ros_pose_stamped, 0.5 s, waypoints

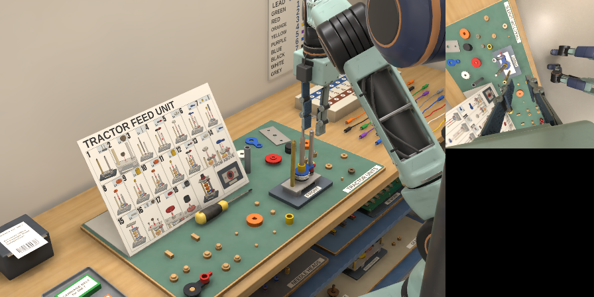R 571 -44 1054, 0 0 -100, -95 -31 0, 33. Base. Camera -517 612 1748, 80 -31 -52, -38 -93 -4
pose: {position: {x: 0.5708, y: -0.0436, z: 1.0542}, orientation: {x: 0.810, y: -0.587, z: -0.001, w: 0.001}}
gripper: {position: 0.0331}
base: {forward: 0.0000, left: 0.0000, turn_left: 0.000}

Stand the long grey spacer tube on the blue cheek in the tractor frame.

pose: {position: {x: 0.5714, y: -0.0437, z: 1.0539}, orientation: {x: 0.810, y: -0.587, z: -0.001, w: 0.001}}
base: {forward: 0.0629, left: -0.0553, turn_left: 0.129}
